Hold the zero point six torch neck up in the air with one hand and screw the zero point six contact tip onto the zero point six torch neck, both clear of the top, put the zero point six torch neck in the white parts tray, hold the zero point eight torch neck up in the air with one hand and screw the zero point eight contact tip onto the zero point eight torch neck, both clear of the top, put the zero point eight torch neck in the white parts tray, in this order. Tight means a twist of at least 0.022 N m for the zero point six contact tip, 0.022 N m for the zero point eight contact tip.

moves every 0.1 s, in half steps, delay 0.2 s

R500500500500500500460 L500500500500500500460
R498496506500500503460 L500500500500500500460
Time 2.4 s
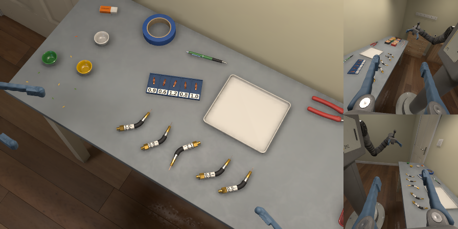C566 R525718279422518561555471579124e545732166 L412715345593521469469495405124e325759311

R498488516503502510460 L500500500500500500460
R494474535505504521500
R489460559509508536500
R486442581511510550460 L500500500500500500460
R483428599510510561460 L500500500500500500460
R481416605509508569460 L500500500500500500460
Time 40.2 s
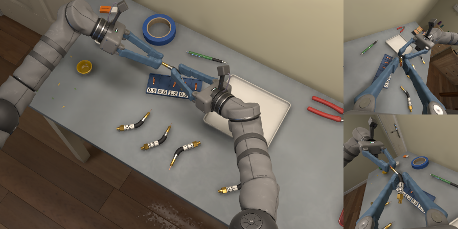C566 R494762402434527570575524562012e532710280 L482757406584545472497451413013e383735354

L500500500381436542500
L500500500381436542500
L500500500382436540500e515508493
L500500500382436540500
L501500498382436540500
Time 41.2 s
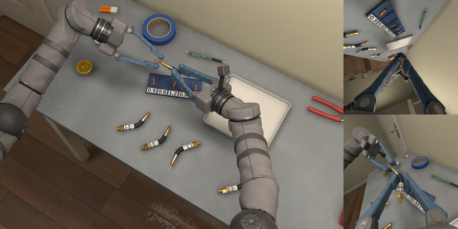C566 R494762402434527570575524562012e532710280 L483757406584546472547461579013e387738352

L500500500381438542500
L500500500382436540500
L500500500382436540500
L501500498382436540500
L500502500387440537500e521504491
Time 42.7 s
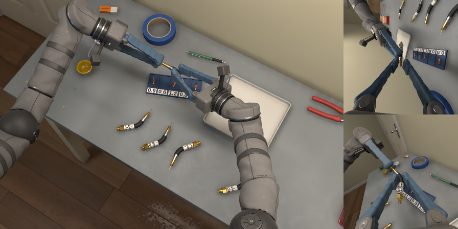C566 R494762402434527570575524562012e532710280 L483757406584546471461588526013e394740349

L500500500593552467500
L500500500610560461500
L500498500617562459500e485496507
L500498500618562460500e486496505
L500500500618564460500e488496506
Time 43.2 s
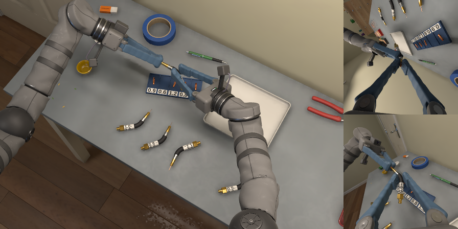C566 R494762402434527570575524562012e532710280 L483757406584545471496559580004e392739351

L500500500618564460500
L500500500618564460500
L499500502619562458500
L500500500619562458500
L500500500618564460500e489496505
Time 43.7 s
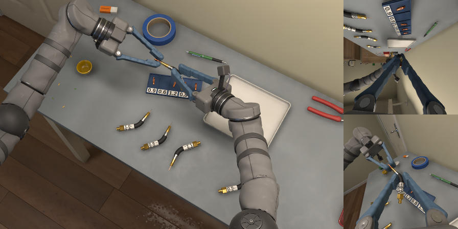C566 R494762402434527570575524562012e532710280 L483757406584546471545472585004e389738352

L500500500618564460500
L500500500618564460500
L500500500617564459500
L499500502617564459500
L500500500617564459500
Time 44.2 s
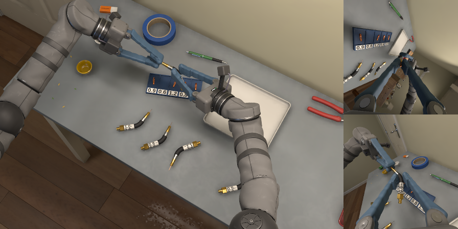C566 R494762402434527570575524562012e532710280 L483757406584546471549413503004e386736353

L500500500619564458500e493498503
L500500500619564458500e494500501
L500500500619564458500
L500500500618564460500
L500500500618564460500
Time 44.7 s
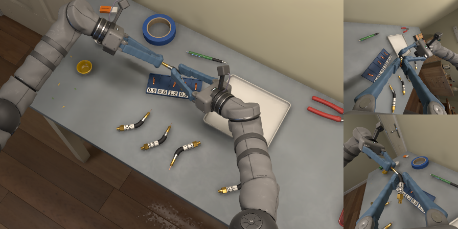C566 R494762402434527570575524562012e532710280 L483757406584546471503443418004e384735354

L500500500617564459500
L500500500617564459500
L500500500617564459500e496498502
L500500500619564458500e497500500
L500500500613560461500
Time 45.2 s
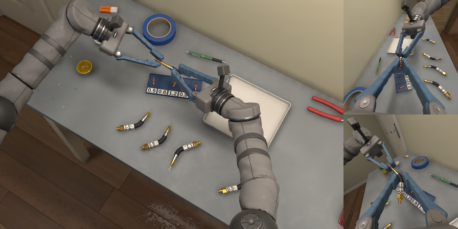C566 R494762402434527570575524561012e532710280 L483757406584546471455530416004e382733356

L500500500579542473500
L500500500541522485500
hold
hold
L500498500500500500500
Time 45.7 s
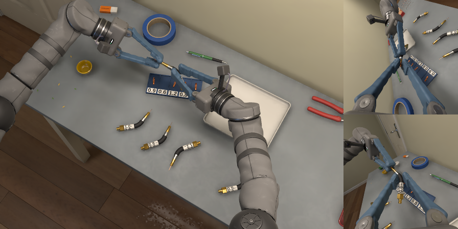C566 R494762402434527570575524561012e532710280 L483757406584545471447579468004e381733356

L500498500500500500510
L500498500500500500507
L500500500
hold
hold
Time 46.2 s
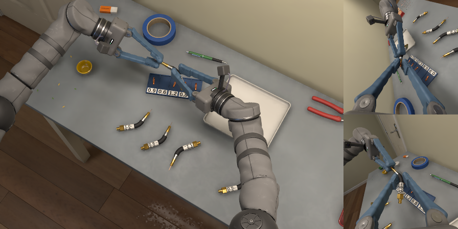C566 R494761402434527570575524561012e532710280 L483757406584545471447579469004e381733356

hold
L500500500496498502500
L500500500483490507500
L500500500462480515500
L500500500431464524500
L500500500405450532500
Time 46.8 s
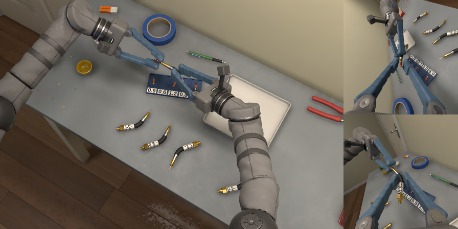C566 R494762402434527570575524562012e532710280 L483757406584546471446577466013e381733356

L500500500389440538500e506510495
L500500500383436541500e507512493
L500500500382436540500
L500500500382436540500
L500502500382436540500
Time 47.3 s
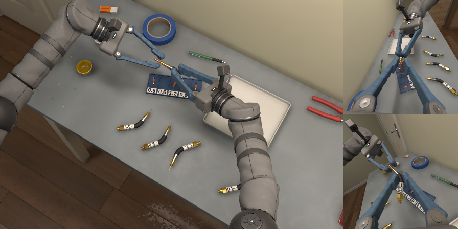C566 R494762402434527570575524562012e532710280 L483757406584545471458522412013e382733355

L500502500381436542500
L500500500381436542500
L500500500381436542500e512508494
L500500500382436540500e513510492
L500500500382436540500e513510492
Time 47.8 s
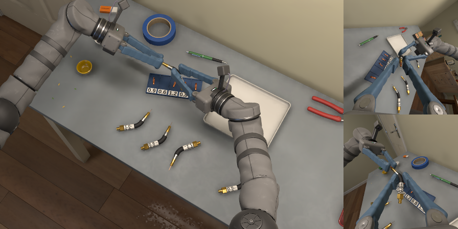C566 R494762402434527570575524562012e532710280 L483757406584545471509435424013e383735355

L500500500383436541500e511508495
L500500500382438543500e511506495
L500500500381436542500e512506494
L500500500382436540500e512506494
L500500500382436540500e512508494
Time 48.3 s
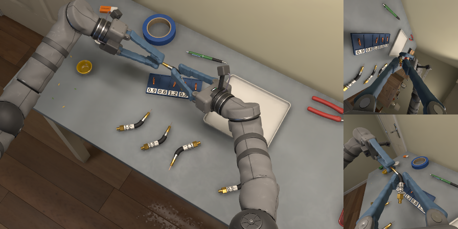C566 R494762402434527570575524562012e532710280 L483757406584546471551415513013e386737353

L501500498382436540500e515506493
L500500500381436542500e515506493
L500500500381436542500
L500500500382438540500
L500500500382438540500
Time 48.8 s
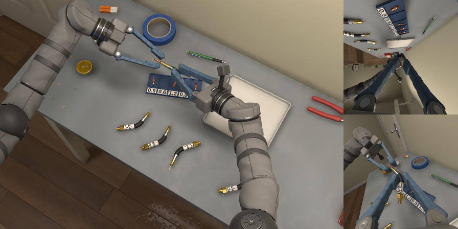C566 R494762402434527570575524562012e532710280 L483757406584546472541481589013e388738352

L500500500382436540500
L501498498381436542500e521508491
L501500498381436542500
L500500500387440539500
L500502500421458527500
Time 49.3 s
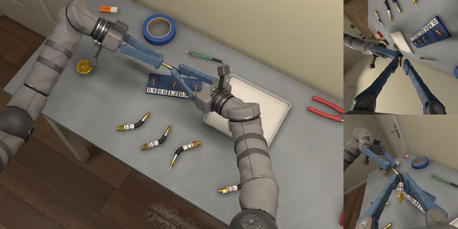C566 R494762402434527570575524562012e532710280 L483757406584546471489566574013e392739350

hold
L500500500
hold
L500500500500500500500
hold
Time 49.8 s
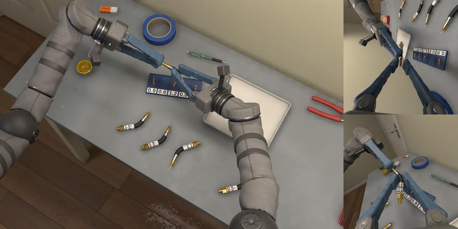C566 R494762402434527570575524562012e532710280 L483757406584545471461589525013e394740349

L500500500500500500487
hold
L500500500503502500500
L500500500516510495500
L500500500537522487500
L500500500569538476500
L500500500595550468500
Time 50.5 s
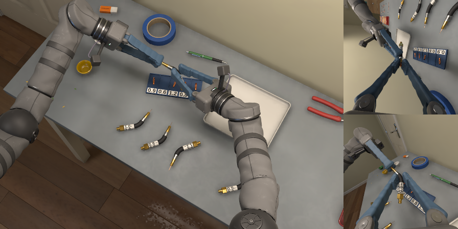C566 R494762402434527570575524562012e532710280 L483757406584545471463588530004e394740350

L500498500611558459500e486498505
L500500500617562459500e486496505
L500500500617564459500e488494506
L500500500618564460500e485494507
L500500500618564460500
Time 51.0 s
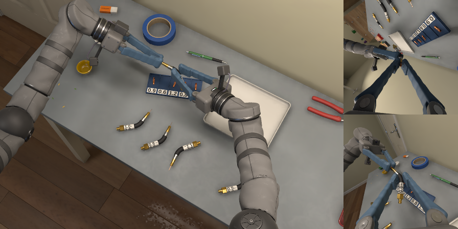C566 R494762402434527570575524562012e532710280 L483757406584545471507545589004e391739351

L500500500619564458500
L500500500619564458500
L500500500618562457500
L500500500618562457500
L500500500617564459500e492496504
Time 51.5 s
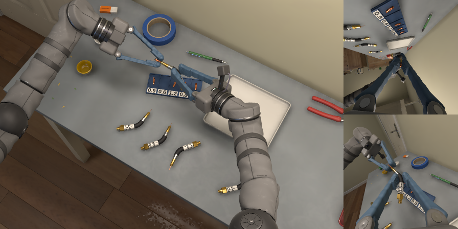C566 R494762402434527570575524561012e532710280 L483757406584546471550455574004e388737353

L500500500618564460500e495496504
L500500500619564458500
L500500500619564458500
L499500502618564457500
L500500500617562459500
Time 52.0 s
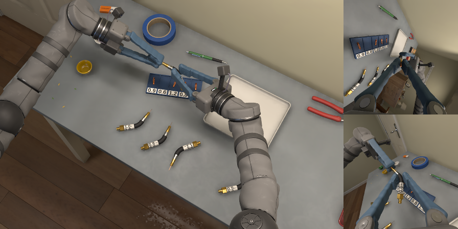C566 R494762402434527570575524562012e532710280 L483757406584546471543411484004e386736354

L500500500617562459500
L500500500619564458500e493498503
L500500500619564458500e496496502
L500500500619564458500e496496502
L500500500617564459500e495494504
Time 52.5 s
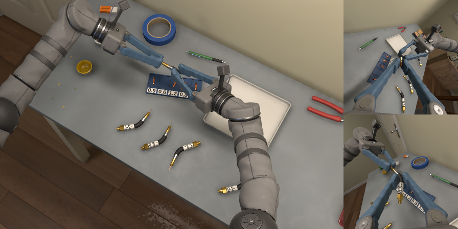C566 R494762402434527570575524562012e532710280 L483757406584546471492457410004e383734355

L500500500617564459500e495494504
L500500500618564457500e495494504
L500500500619564458500e495494504
L500500500613560461500
L500498500579542473500
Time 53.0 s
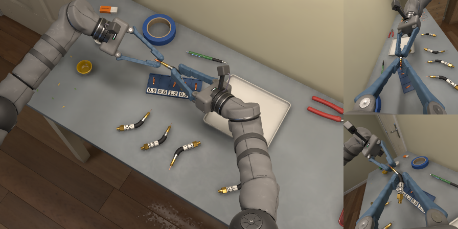C566 R494762402434527570575524562012e532710280 L483757406584545471450547427004e382733356

L500500500541522485500
hold
L500500500
hold
L500500500500500500510
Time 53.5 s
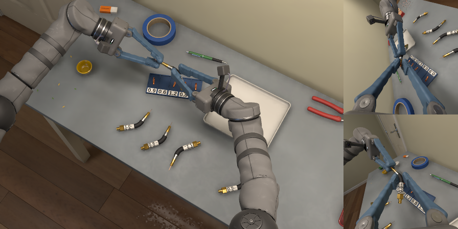C566 R494762402434527570575524562012e532710280 L483757406584545471447579468004e381732356

L500500500500500500507
hold
hold
L500500500496498502500
L500500500483490507500
L500500500462480515500
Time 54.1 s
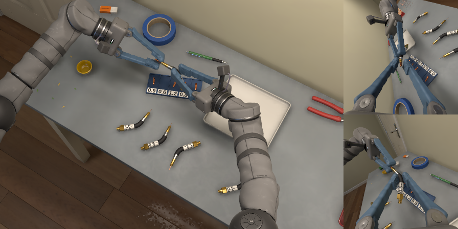C566 R494762402434527570575524562012e532710280 L483757406584545471447579468013e381732356

L500500500431464524500
L500500500405450532500
L500500500389440538500e506510495
L500500500383436541500e507512493
L500500500382436543500
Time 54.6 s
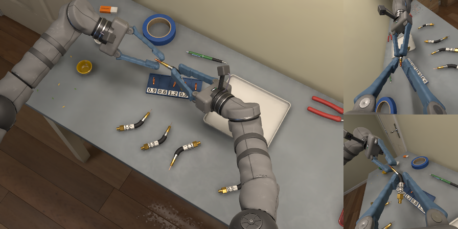C566 R494762402434527570575524562012e532710280 L483757406584545470448554434013e382732356

L500500500382436543500
L500500500382436540500
L500500500382436540500
L500500500382436540500e509510494
L500500500381436542500e512508494
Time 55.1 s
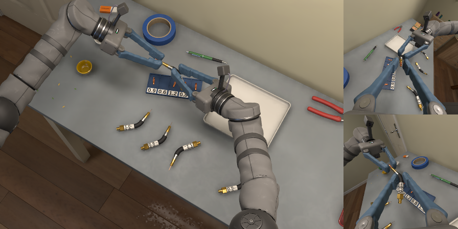C566 R494762402434527570575524562012e532710280 L483757406584545471486466407013e383734355

L500500500381436542500e512508494
L500500500382436543500e511506495
L501500498382438543500
L500500500383438541500
L500500500382436540500
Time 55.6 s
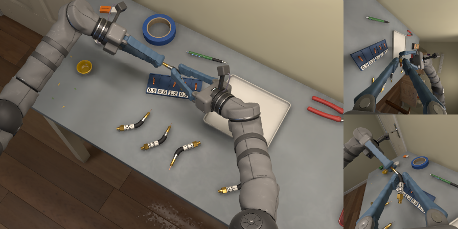C566 R494762402434527570575524562012e532710280 L483757406584545471539411474013e385736354

L500500500381436542500
L501500498381436542500e515508493
L500500500381436542500e517508493
L500500500381436542500e517510490
L500500500382436543500e515506493
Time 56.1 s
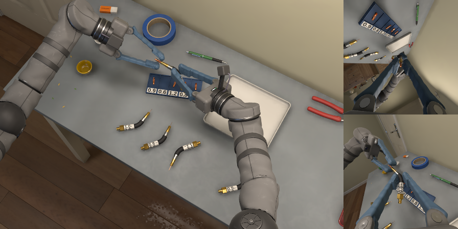C566 R494762402434527570575524562012e532710280 L483757406584545471552447567013e387737353

L500500500382438543500e516506495
L500500500383438541500
L500500500382436540500
L501500498382436540500
L500500500381436542500
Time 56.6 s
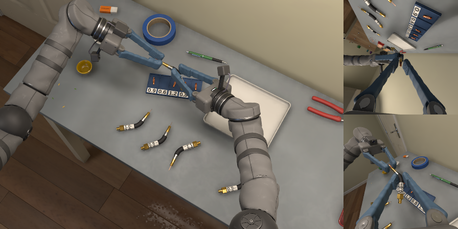C566 R494762402434527570575524562012e532710280 L483757406584546471512537592013e391738351

L500500500387440539500
L500500500420458528500
Le514502495
hold
hold
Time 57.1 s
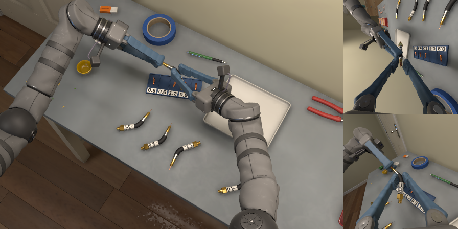C566 R494762402434527570575524562012e532710280 L483757406584545471463588530013e393739350

L500500500500500500500
L500500500500500500487
hold
L500500500503502500500
L500500500517510493500
L500500500538522485500
L500500500569538476500
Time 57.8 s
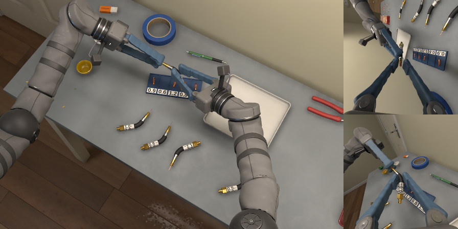C566 R494762402434527570575524562012e532710280 L483757406584546471460588525008e395740350

L500500500595550468500
L500500500610558461500
L500500500617562459500
L500500500618564457500e487494508
L500500500619564458500e488494506
